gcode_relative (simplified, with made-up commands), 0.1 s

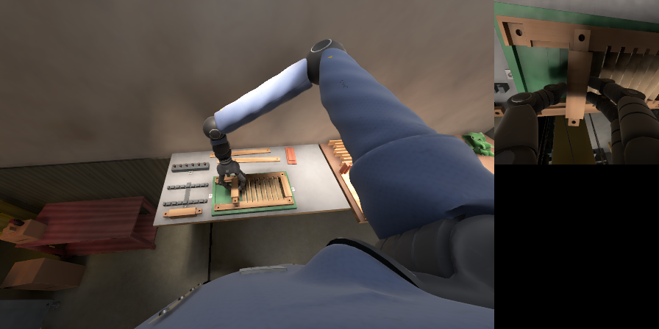R 604 -79 79, -19 -12 -97, -15 -98 15, 31, tips 0 -27 176, 15 27 178, -15 27 178. Base. Head -15 50. Camera 132 -24 837, 61 -16 -77, -26 -97 0

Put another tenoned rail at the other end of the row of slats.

G91 G1 X0.9 Y-1.9 Z-0.1 A1.1 B-0.5 C-0.1 S16.3
M100 (thumb) 0.0 -1.5 1.0
